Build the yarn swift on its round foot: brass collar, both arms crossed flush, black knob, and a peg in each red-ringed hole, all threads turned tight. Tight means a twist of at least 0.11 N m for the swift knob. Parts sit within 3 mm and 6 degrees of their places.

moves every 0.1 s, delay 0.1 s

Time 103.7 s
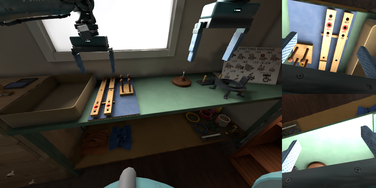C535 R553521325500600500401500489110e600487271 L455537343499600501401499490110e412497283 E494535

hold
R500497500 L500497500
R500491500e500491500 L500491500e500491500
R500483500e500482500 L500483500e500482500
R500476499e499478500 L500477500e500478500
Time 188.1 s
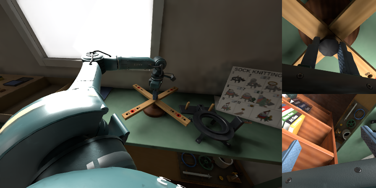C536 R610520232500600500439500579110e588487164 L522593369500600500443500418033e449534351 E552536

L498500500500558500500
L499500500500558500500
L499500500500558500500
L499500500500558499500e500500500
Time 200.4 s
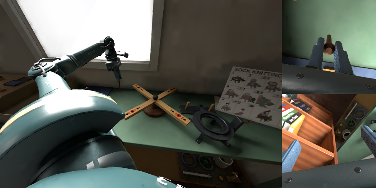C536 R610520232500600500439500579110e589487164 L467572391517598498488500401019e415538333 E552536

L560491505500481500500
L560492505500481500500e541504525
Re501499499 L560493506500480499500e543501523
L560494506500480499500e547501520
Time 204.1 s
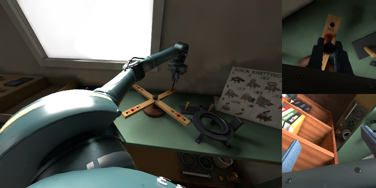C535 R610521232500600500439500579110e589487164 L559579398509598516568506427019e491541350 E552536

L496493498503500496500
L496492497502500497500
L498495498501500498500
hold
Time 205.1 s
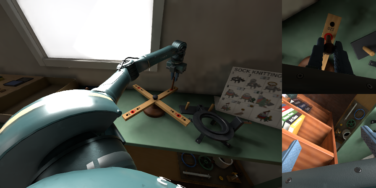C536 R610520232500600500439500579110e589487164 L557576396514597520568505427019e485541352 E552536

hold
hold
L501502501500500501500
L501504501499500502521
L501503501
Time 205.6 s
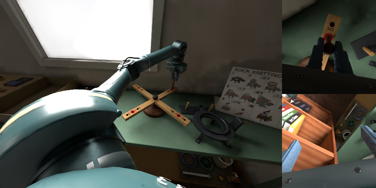C536 R610520232500600500439500579110e589487164 L557576397513597519568505427021e486541351 E552536

hold
hold
hold
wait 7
L500485500
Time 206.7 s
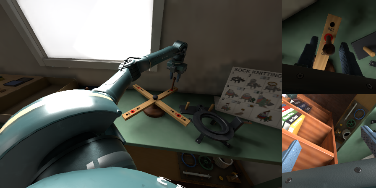C536 R610520232500600500439500579110e589487164 L557577397512597519568505427040e486541351 E552536

L498472500
L492475498
L483487496
L469490494500501500500
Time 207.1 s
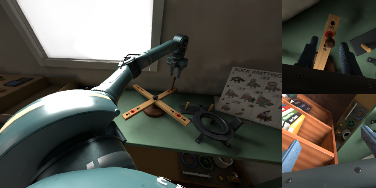C536 R610521232500600500439500579110e589487164 L556569397512597519568505427040e486538352 E552536

L456489492499503500500
L448490490499504500500
L445493489499504500500
L443497489499504500500
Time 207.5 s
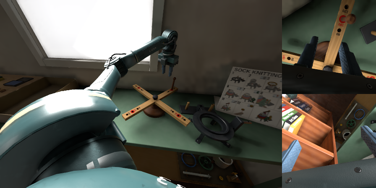C536 R610520232500600500439500579110e589487164 L539564393513597518565505424040e468539354 E552536

L443500489498505500500
L443502488498505501500
L443505488498504501500
L444506489499504500500
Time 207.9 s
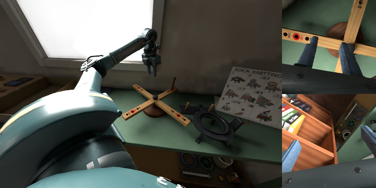C536 R610520232500600500439499579110e589487164 L514564388515598516560504420040e444540350 E552536

L443507489499504500500
L444508489499505500500
L445509489498505501500
L445510489498504501500e461499466
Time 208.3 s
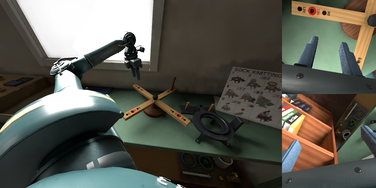C536 R610520232500600500439499579110e589487164 L486567383516598513554503416040e416538334 E552536

L445511489499504500500e465499463
L445511489499504500500e468498461
L445511489499504501500e473498462
L445512489499504500500e476500461
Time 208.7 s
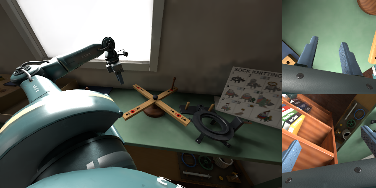C536 R610520232500600500439500579110e589487164 L462572378516598511548502412040e402538317 E552536

L445512490499504500500e480502463
L445512490499504501500e484501465
L446512490499505501500e487503468
L447510490499504501500e490505472
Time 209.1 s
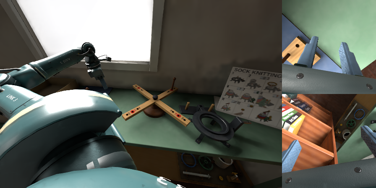C536 R610520232500600500439500579110e589487164 L441577374516598509543501410040e396538305 E552536

L451509491499503500500
L463507492
L477504495500501501500
L489502498500501501500
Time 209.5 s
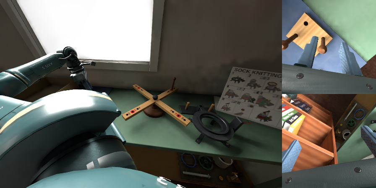C536 R610521232500600500439500579110e589487164 L419581370517598507539500408040e392540294 E552536

hold
hold
hold
hold
L498505501
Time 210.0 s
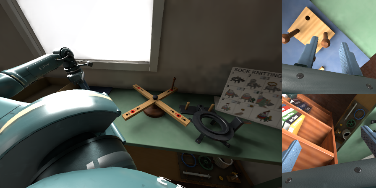C536 R610521232500600500439500579110e589487164 L417581370516598507538500408040e392540294 E552536

L495510501
L495517500
L497522500
L498520500
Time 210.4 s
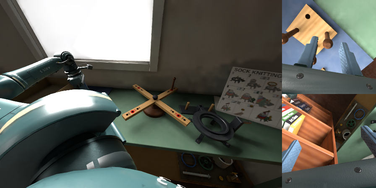C536 R610521232500600500439500579110e589487164 L415588370516598506538500408040e392541293 E552536

L499514500e500506499
L500508500
hold
hold
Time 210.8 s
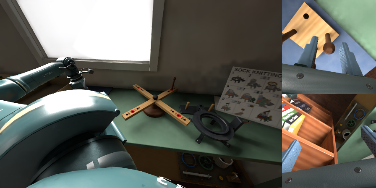C536 R610520232500600500439500579110e589487164 L415592370516599506538500408040e392542293 E552536

L500499500500500500460
hold
L500500500
hold
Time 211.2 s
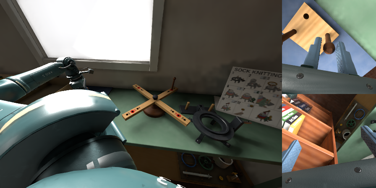C536 R610520232500600500439500579110e589487164 L415592370516599506538500408023e392542293 E552536

hold
hold
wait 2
L500482500
L501466500
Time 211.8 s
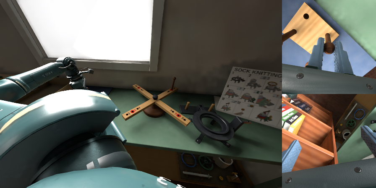C536 R610520232500600500439500579110e589487164 L415591370516599506538500408019e392541293 E552536

L508472498
L518487495e500501501
L533491491
L547488488
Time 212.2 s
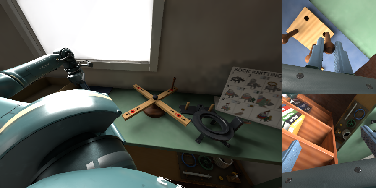C536 R610520232500600500439500579110e589487164 L419581369516599507538500408019e392540293 E552536

L556487486
L558488485e505497517
L558488485e508499524
L558488485e510498528
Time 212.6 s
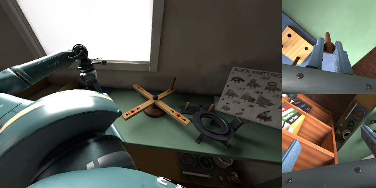C536 R610521232500600500439500579110e589487164 L442576363516599507538500408019e393538298 E552536

L559489485e513498533
L559490485
L558491485
L558492485
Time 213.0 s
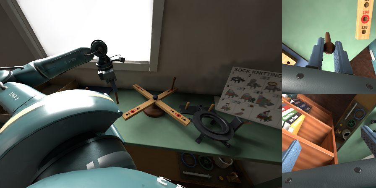C536 R610520232500600500439500579110e589487164 L468571357516598507538500408019e399537312 E552536

L559493485
L559493485
L559494486
L560495486
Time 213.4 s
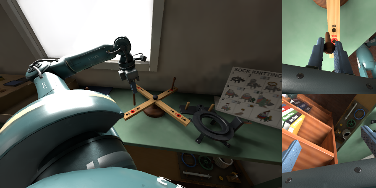C536 R610520232500600500439500579110e589487164 L494568350516598507538500408019e415538333 E552536

L560497485
Re500500501 L560498485500500500500e566504530
L560500485
L559502485500500500500
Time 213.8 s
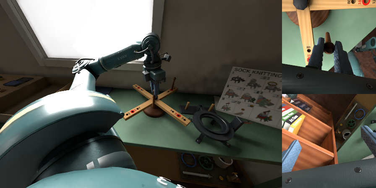C536 R610520232500600500439500579110e589487164 L523566342516599507539500408019e450541352 E552536

L557505485
L553507487
L539507490
L524505494
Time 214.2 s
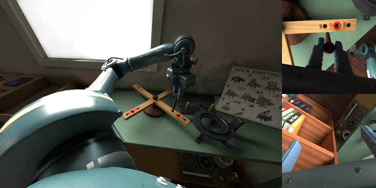C536 R610520232500600500439500579110e589487164 L547568336515599507539500408019e473542353 E552536

L511503498
hold
L500501500
hold
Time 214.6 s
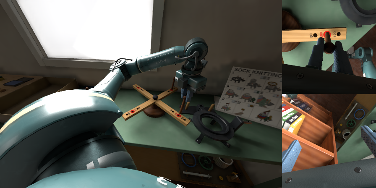C536 R610520232500600500439500579110e589487164 L551569335516599507539500408019e476543353 E552536

hold
L498502499
L496505498
L497506499
L499505500
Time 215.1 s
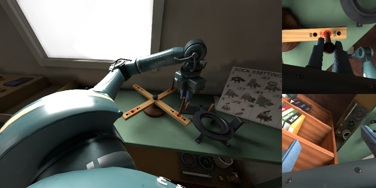C536 R610520232500600500439500579110e589487164 L551570335516599507539500408019e475543353 E552536

L501506499
L501508498502500501500
L501510498503500502500
L501511498502500502500
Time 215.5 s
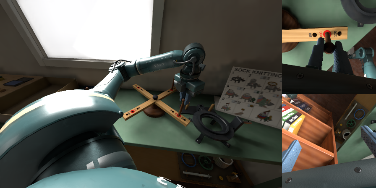C536 R610520232500600500439500579110e589487164 L551574334515598509539502408019e476544353 E552536

L501508499
hold
hold
hold
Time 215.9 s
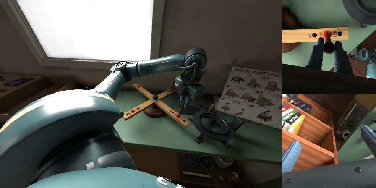C536 R610520232500600500439500579110e589487164 L551576334514599510539504408019e476545353 E552536

L500505500501500501500
L500508500
L500509500
L500508500
L500506500
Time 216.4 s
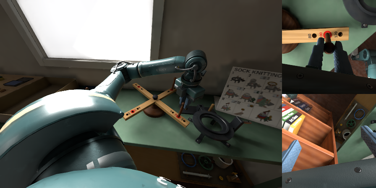C536 R610520232500600500439500579110e589487164 L551578334513599511539505408019e477546353 E552536

L500504500
L499499502498500499500
L498494503496500498500
L497492503496500497500
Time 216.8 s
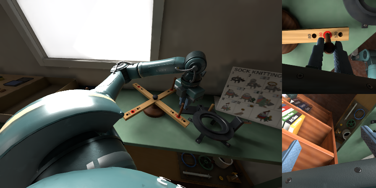C536 R610520232500600500439500579110e589487164 L551578334514599509539503408019e475546353 E552536

L498492503497500497500
L499495502
hold
hold
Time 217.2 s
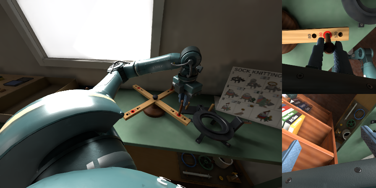C536 R610520232500600500439500579110e589487164 L550575335517598505539498408019e473545353 E552536

L500502499501500501500
L501503499501500501522
L501503499501500501500
hold
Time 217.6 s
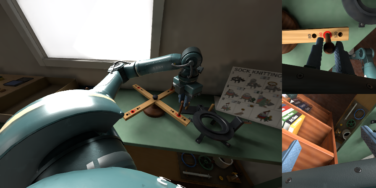C536 R610520232500600500439500579110e589487164 L551576335516598507539500408031e474546353 E552536

hold
hold
hold
L500484500
L498471501
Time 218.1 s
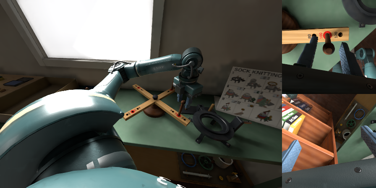C536 R610520232500600500439500579110e589487164 L550576334516598507539500408041e474546353 E552536

L492479503
L482494506
L466501512
L453502517
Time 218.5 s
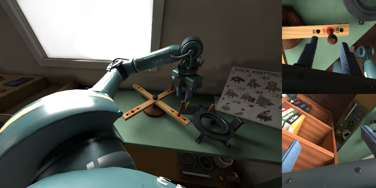C536 R610520232500600500439500579110e589487164 L545568337516598507539500408041e466543354 E552536

L446502520
L444503521
L443504521
L443504521
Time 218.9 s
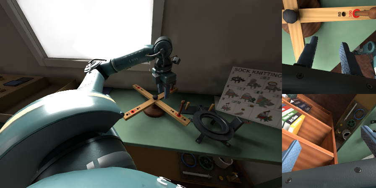C536 R610520232500600500439499579110e589487164 L524569344516598507539500408041e446543350 E552536

L442504521
L443504521
L443505522e451490460
L443506522e458493459
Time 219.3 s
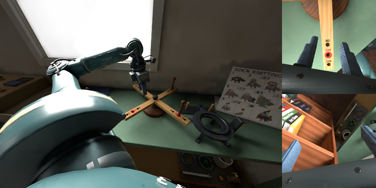C536 R610520232500600500439499579110e589487164 L496571355516598507539500408041e414537332 E552536

L443505521500500500500e466493460
L442505521e472494462
L443506522e478498467
L443506522
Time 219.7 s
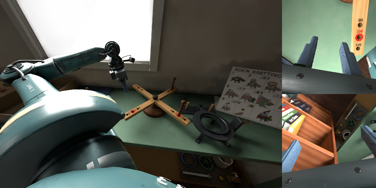C536 R610520232500600500439499579110e589487164 L470574365516598506539500408041e401535316 E552536

L443506522
L443506521
L443505521e494503487
L443506522501500500500
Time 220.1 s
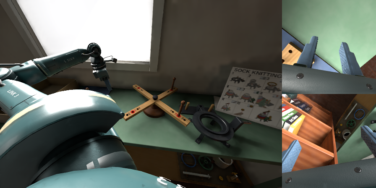C536 R610521232500600500439500579110e589487164 L445577374516598506539499408041e397535307 E552536

L443506522
L443506522
L446506521
L450506520e505502512
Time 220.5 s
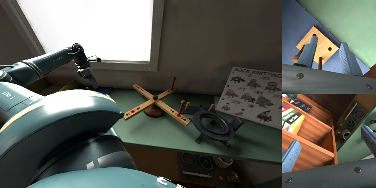C536 R610520232500600500439500579110e589487164 L423579382517598507539499408041e396535306 E552536

L462504515e505503512
L477502509e504501509
Re500498500 L489500505e502500505
hold
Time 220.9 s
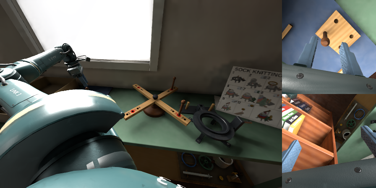C536 R610519232500600500439500579110e589487164 L406580388517598506539499408041e398535310 E552536

hold
L501501500
L501501500
L501506500
